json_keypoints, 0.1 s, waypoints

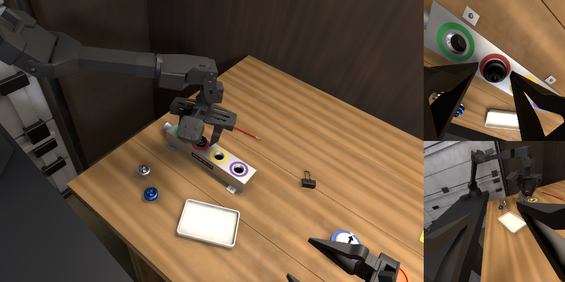R 340 -217 195, -6 99 -11, 100 6 -3, 66. L 492 126 55, -2 0 -100, 42 -91 0, 49. Camera 113 -192 610, 53 40 -74, 68 -73 9
{"right": {"points": [348.1, -335.9, 207.6, 297.5, -219.5, 195.9, 383.3, -214.2, 193.5]}, "left": {"points": [493.8, 126.7, 175.3, 506.5, 95.1, 55.2, 477.4, 157.3, 55.4]}}

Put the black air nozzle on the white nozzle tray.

{"right": {"points": [347.6, -335.9, 207.5, 297.1, -219.4, 195.9, 382.9, -214.2, 193.2]}, "left": {"points": [493.7, 126.6, 175.5, 502.0, 104.4, 55.5, 481.6, 148.0, 55.6]}}
